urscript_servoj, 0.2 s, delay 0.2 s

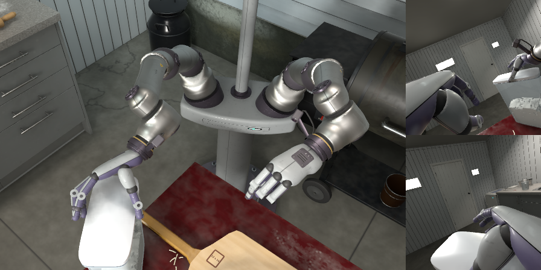R joints -12 51 30 113 -49 -71, 813 -221 1157, 80 16 -57, 31 -94 17, 106, tips 12 -14 134, 29 122 133, 6 123 133, -17 109 132. L joints -13 47 24 24 55 -31, 724 93 1194, 31 -48 -82, -73 44 -53, 3, tips 16 -33 137, 24 -69 138, 6 -36 99, -11 -31 88. Camera 1195 55 1902, -65 -12 -75, -18 98 1
servoj([-0.2153, 0.8841, 0.5314, 1.9636, -0.8529, -1.2340]) # right
rq_move(0) # right
set_thumb([0.012, -0.014, 0.134]) # right
set_index([0.029, 0.122, 0.133]) # right
set_middle([0.006, 0.123, 0.133]) # right
set_ring([-0.017, 0.109, 0.132]) # right
servoj([-0.2186, 0.8276, 0.4231, 0.4113, 0.9681, -0.5395]) # left
rq_move(248) # left
set_thumb([0.016, -0.033, 0.137]) # left
set_index([0.024, -0.069, 0.138]) # left
set_middle([0.006, -0.036, 0.099]) # left
set_ring([-0.011, -0.031, 0.088]) # left

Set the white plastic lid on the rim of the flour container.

servoj([-0.2159, 0.8847, 0.5307, 1.9637, -0.8539, -1.2336]) # right
set_index([0.030, 0.122, 0.133]) # right
set_middle([0.005, 0.123, 0.133]) # right
set_ring([-0.017, 0.107, 0.133]) # right
set_thumb([0.017, -0.033, 0.137]) # left
set_middle([0.005, -0.037, 0.098]) # left
